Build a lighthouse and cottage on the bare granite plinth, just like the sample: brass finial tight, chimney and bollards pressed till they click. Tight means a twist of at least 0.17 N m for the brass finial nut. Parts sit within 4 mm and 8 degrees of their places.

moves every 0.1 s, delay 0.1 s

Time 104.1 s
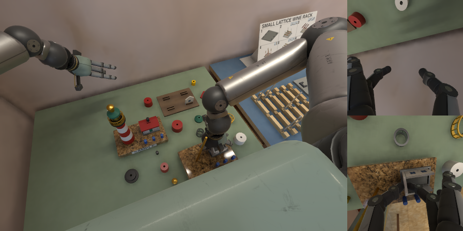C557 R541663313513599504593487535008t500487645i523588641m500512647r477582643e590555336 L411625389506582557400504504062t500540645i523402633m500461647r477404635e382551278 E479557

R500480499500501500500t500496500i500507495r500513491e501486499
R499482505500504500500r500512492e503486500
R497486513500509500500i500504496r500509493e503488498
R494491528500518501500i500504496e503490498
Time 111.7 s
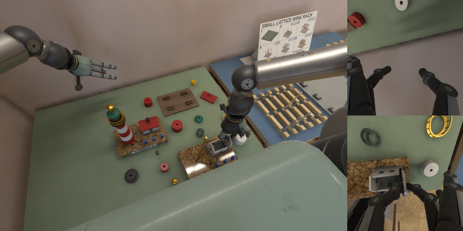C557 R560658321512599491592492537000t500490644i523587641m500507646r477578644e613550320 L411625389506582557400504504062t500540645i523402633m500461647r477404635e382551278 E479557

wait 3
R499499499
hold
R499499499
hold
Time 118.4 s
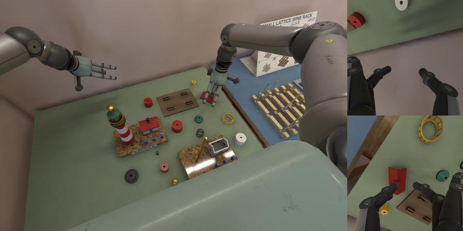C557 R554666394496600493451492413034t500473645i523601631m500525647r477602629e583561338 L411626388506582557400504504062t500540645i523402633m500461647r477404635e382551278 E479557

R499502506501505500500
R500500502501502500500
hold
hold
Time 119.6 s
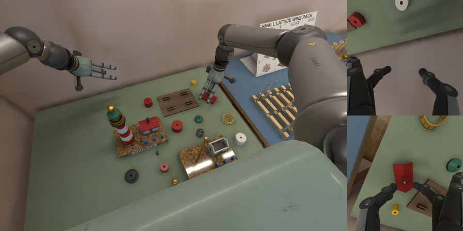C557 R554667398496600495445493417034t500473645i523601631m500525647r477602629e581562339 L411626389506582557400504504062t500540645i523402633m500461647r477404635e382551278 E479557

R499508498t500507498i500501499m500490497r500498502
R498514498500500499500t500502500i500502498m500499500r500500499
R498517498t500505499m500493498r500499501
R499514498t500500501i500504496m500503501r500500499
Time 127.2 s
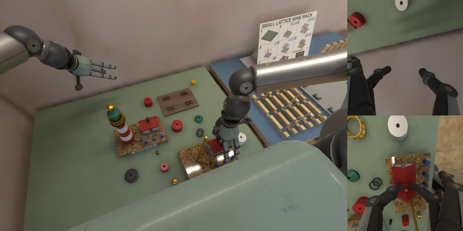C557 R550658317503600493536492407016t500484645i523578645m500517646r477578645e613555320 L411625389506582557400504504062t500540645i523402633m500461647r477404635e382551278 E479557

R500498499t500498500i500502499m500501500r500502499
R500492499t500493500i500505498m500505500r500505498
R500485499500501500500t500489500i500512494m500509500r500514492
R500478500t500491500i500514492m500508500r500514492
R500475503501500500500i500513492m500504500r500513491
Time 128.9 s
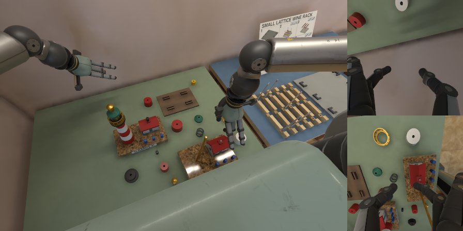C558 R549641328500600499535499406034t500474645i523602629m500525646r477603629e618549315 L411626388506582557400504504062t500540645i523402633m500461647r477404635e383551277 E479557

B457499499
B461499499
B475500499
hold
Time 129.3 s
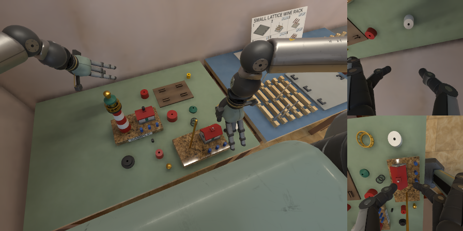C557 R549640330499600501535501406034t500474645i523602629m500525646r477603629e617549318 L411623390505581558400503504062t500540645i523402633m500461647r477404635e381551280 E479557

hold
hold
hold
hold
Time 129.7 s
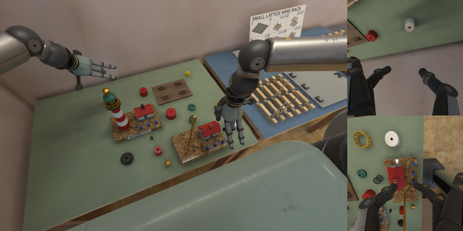C558 R549641329500600499535499406034t500474645i523602629m500525646r477603629e618549314 L411627389506582556400504504062t500540645i523402633m500461647r477405635e383551277 E479557

hold
hold
hold
hold
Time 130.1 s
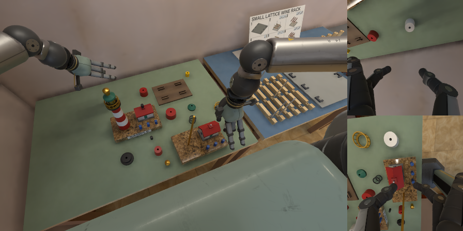C557 R549641329500600500535500406034t500474645i523602629m500525646r477603629e617549317 L411625389505582557400504504062t500540645i523402633m500461647r477405635e382551279 E479557

hold
R496499504500503500500t500503500m500498500
R491499511500506500500t500503499m500496499e486491513
R482500523500511500500t500509497i500498502m500486496r500497502e476486522
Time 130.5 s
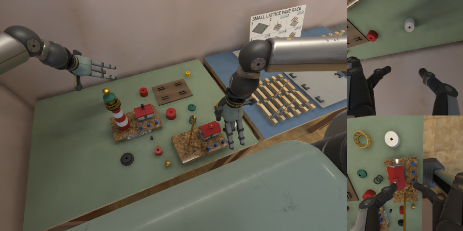C557 R548641331500600500532500405032t500474645i523602629m500524646r477603629e615548318 L411625389506582557400504504062t500540645i523402633m500461647r477405635e382551278 E479557

R474500536500517500500t500501500i500500499m500498500r500500499e467484528
R469500545499520500500t500505499i500499500m500494499r500499501
R465500549499522500500t500498501i500502498m500505502r500502498
R464502542499524500500t500498501i500504496
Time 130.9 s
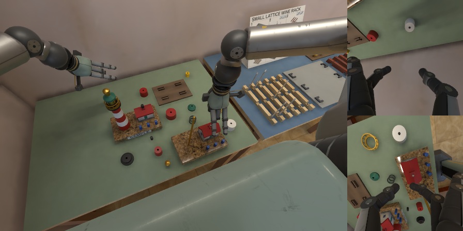C557 R537642348500600498507498400021t500479644i523599632m500518645r477602629e600544330 L411626389506582557400504504062t500540645i523402633m500461647r477405635e382552278 E479557

R463502531500524500500i500504496
R459505511500525501500i500504496e459499518
R453509492499527501500i500502498e459497516
R451514480499527501500e458506515
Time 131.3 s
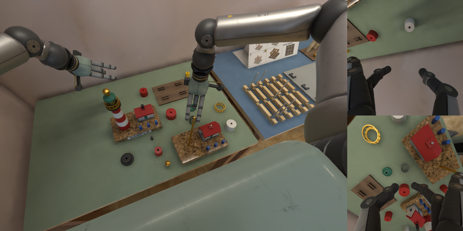C557 R520643358499600497469497405027t500477645i523599632m500521646r477602629e582542338 L411624389505582557400504504062t500540645i523402633m500461647r477405635e382551278 E479557

R450519473499526501500
R451527470499524501500
R453532471500522501500
R453533472500520501500i500503498
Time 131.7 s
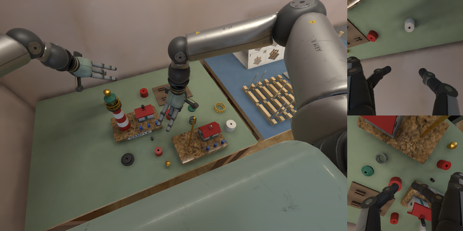C557 R498656347497600496437495423027t500477645i523599633m500521646r477602629e564554343 L411627389506582557400504504062t500540645i523402633m500461647r477405635e383552278 E479557

R454533473500519501500
R458530475500518501500i500504496
R465525479500516502500
R476518484500511502500i500502498
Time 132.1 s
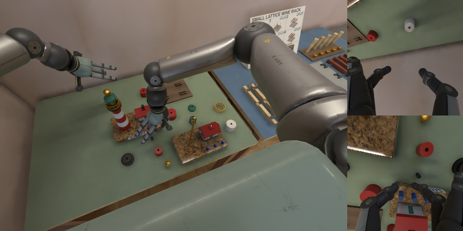C557 R479669337495600496418494443027t500477645i523601630m500521646r477602629e548566342 L412627389506582557400504504062t500540645i523402633m500461647r477405635e383552278 E479557

R486510490500506501500
R493504496500503500500
R498501498500502500500
R500500499
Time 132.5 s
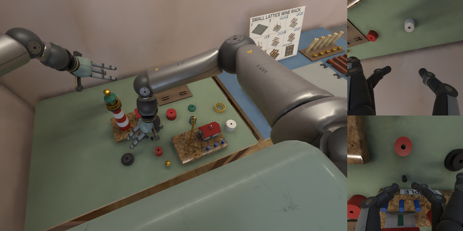C557 R473674333495600497413494451027t500477645i523603629m500521646r477602629e543569341 L412627389506582557400504504062t500540645i523402633m500461647r477405635e383552278 E479557

hold
hold
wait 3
R502499499
hold
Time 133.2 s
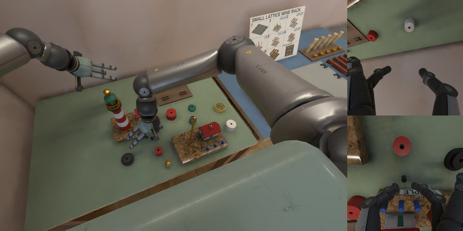C557 R473674333494600497413493452027t500477645i523603629m500521646r477602629e544569341 L412627389506582557400504504062t500540645i523402633m500461647r477405635e383552278 E479557

hold
hold
R501507499
R502514498t500505499i500498502m500493498r500499501
R502517497t500501500i500500501m500500501r500501500
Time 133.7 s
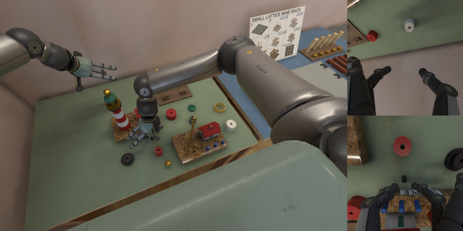C557 R474676333494600497413494452027t500477645i523603629m500521646r477602629e543571341 L412627389506582557400504504062t500540645i523402633m500461647r477405635e383552278 E479557

R501514498t500503499m500495499r500500501
R501508499t500510497i500496503m500486495r500497503
Rt500501500i500499500m500497499r500499501
Rt500499501i500502498m500504502
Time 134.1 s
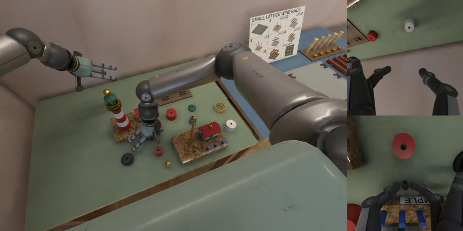C557 R474681333494600497413494452018t500480644i523601631m500516645r477603629e543574340 L412627389506582557400504504062t500540645i523402633m500461647r477405635e383552278 E479557

Rt500496502i500502498m500509504r500503497
Ri500505496m500506502
Rt500500501m500499501r500502498
R501499499500499500500t500504500m500494500
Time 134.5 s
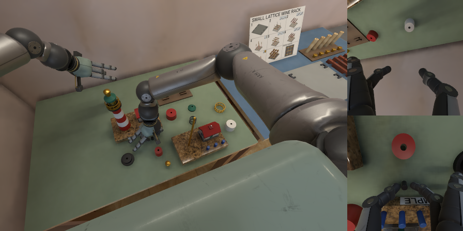C557 R474681333494600497413494452022t500479645i523599633m500520647r477600631e543574340 L412627389506582557400504504062t500540645i523402633m500461647r477405635e383552278 E479557

Rt500505500m500494500
Rt500506500m500494500
Rt500505500m500494500
Rt500505500m500494500
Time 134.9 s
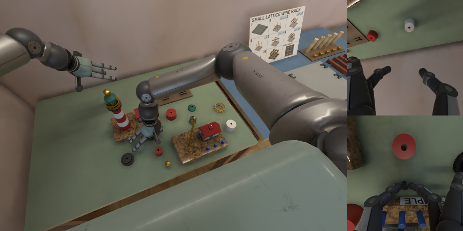C557 R474681333494600497413494451013t500483645i523601630m500514647r477600631e543574340 L412627389506582557400504504062t500540645i523402633m500461647r477405635e383552278 E479557

Rt500502499m500496498r500502498
Rt500505498i500499500m500491496r500501499
Rt500508496i500496504m500487493r500497503
Rt500509496i500493506m500487494r500494505
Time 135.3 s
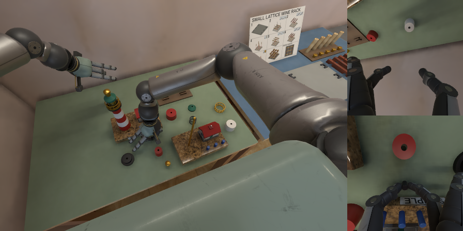C557 R474681333494600497413494451010t500485645i523600631m500512647r477600632e543574340 L412627389506582557400504504062t500540645i523402633m500461647r477405635e383552278 E479557

R500498499t500510496i500493505m500486494r500493506
R500493499i500493505m500487495r500493505
R501487500r500495504
R504478502500499500500t500509497i500493504r500496503
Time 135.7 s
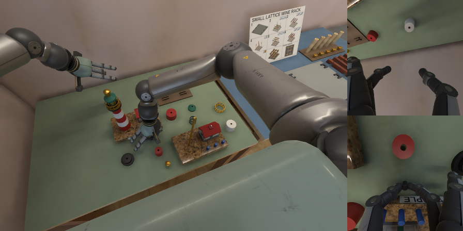C557 R474679333494600497413493451008t500485645i523592638m500512646r477592638e543573340 L412627389506582557400504504062t500540645i523402633m500461647r477405635e383552278 E479557

R507469506500495500500i500494504r500495503
R516464515500486500500i500494504r500497502
R526463524500477500500i500494503r500499500
R535468532500471500500i500497501r500498501
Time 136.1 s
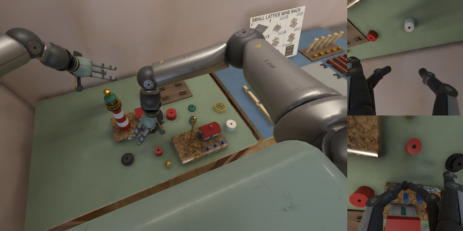C557 R481664339495600496425494435009t500486645i523585642m500512647r477587641e552562343 L412627389506582557400504504062t500540645i523402633m500461647r477405635e383552278 E479557

R540476536499467500500e527471503
R543481536499466499500i500497501r500496502
R544481534500466500500i500496502
R548480528500467500500
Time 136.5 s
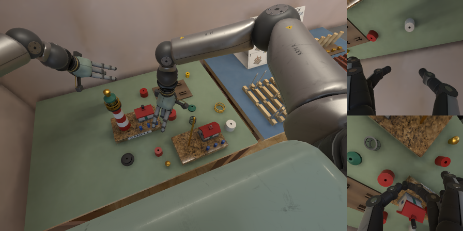C557 R498655355498600493465493406008t500486645i523581644m500512647r477584643e565551343 L412627389506582557400504504062t500540645i523402633m500461647r477405635e383552278 E479557

R551477521500470500500i500497501r500497502
R553476507501476500500e540479489
R555477493501481499500e543481486
R552482478500480499500r500499500e544488483
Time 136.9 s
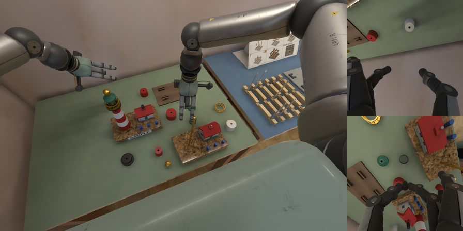C557 R521645358500600493502493400008t500486645i523578645m500512647r477581644e583542338 L411626388506582557400504504062t500540645i523402633m500461647r477405635e382552278 E479557

R547488468500477500500r500501499e543493480
R541499458500475499500e539500480
R532504457500475499500r500499500e530503483
R522510465500480499500e519506489
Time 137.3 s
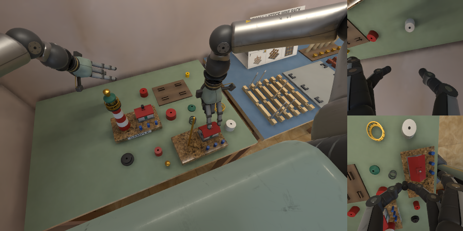C557 R537643345502600494533494406008t500486645i523578645m500512647r477582644e598540331 L411626389506582557400504504062t500540645i523402633m500461647r477405635e382552278 E479557

R514513476500486499500e509507495
R507514488r500497501e501506500
R502513495499498500500
R500507499499500500500
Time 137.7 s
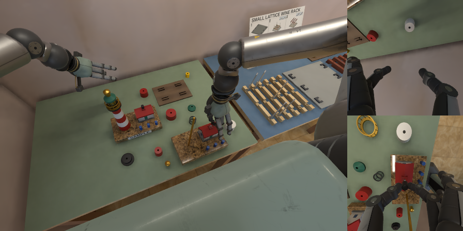C557 R543650336504600494549493413008t500486645i523578645m500512647r477578645e604544328 L411627389506582557400504504062t500540645i523402633m500461647r477405635e382552278 E479557

hold
hold
hold
hold
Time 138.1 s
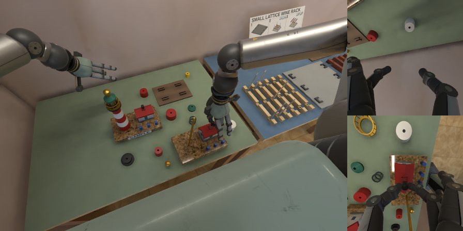C557 R543650336504600494549493413008t500486645i523578645m500512647r477578645e604544328 L411627389506582557400504504062t500540645i523402633m500461647r477405635e382552278 E479557

hold
R498499499
hold
R499499498
hold
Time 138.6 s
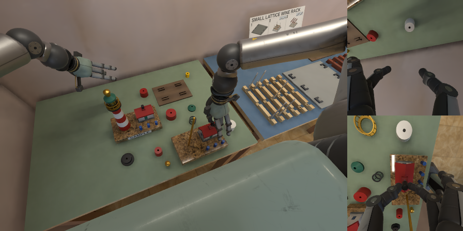C557 R542650336504600494548493413008t500486645i523578645m500512647r477578645e603544328 L411627389506582557400504504062t500540645i523402633m500461647r477405635e382552278 E479557

hold
hold
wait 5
R500501498502500503500
R500504497504500505500
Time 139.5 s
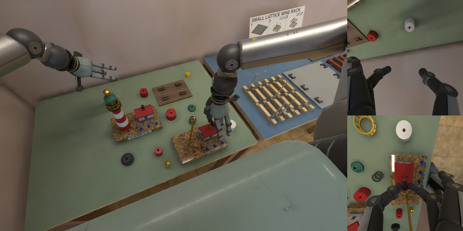C557 R542650336503600494549493413008t500486645i523578645m500512647r477578645e603544328 L411627389506582557400504504062t500540645i523402633m500461647r477405635e382552278 E479557

R501504497503500504500
R500503498
R500504499
R499504499
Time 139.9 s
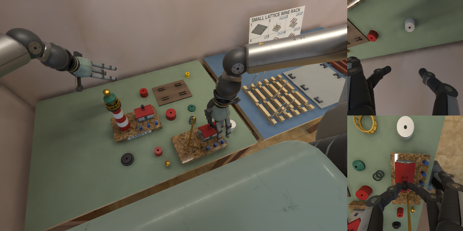C557 R542653336498600497549498413008t500486645i523578645m500512647r477578645e607546325 L411627389506582557400504504062t500540645i523402633m500461647r477405635e382552278 E479557

R499504499
R500503499
R500502498
hold
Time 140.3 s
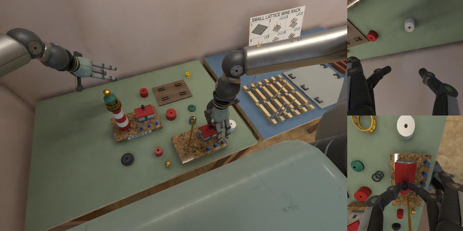C557 R542654336498600497549498413008t500486645i523578645m500512647r477578645e607547326 L411627389506582557400504504062t500540645i523402633m500461647r477405635e382552278 E479557

R500499499
hold
Rt500507497m500489496
Rt500503499m500496499
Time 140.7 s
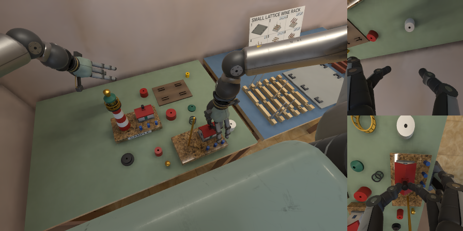C557 R542654336498600497549498413009t500486645i523578645m500512647r477578645e607547326 L411627389506582557400504504062t500540645i523402633m500461647r477405635e382552278 E479557

R500499499500499500500t500499500m500501500
hold
R500499499500500500500t500499500
R500496499500501500500t500499500m500500499
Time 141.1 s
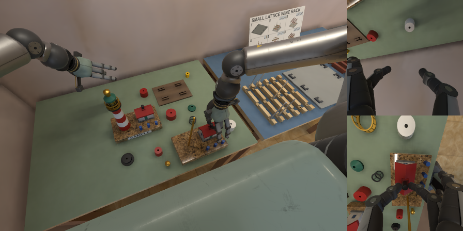C557 R542654336498600497549498413012t500484645i523578645m500514647r477578645e607547326 L411627389506582557400504504062t500540645i523402633m500461647r477405635e382552278 E479557

R500492499t500497500i500502499m500503500r500502499
R499488500498500499500t500496500m500504500
R498487501496500497500m500503500
R499490501496500498500t500499500i500511494r500511494
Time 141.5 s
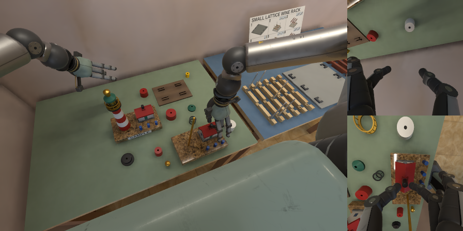C557 R542650336500600494549495413018t500481645i523579644m500517647r477579644e606545326 L411627389506582557400504504062t500540645i523402633m500461647r477405635e382552278 E479557

R499496500i500516491r500517490
Rr500515491
Ri500511493r500511492
Ri500509493r500508494
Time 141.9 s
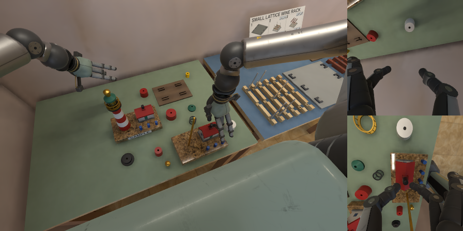C557 R542649337500600492549493413018t500481645i523595636m500517647r477595635e605544326 L411627389506582557400504504062t500540645i523402633m500461647r477405635e382552278 E479557

Ri500508494r500507495
Rr500506496
R500500498
hold
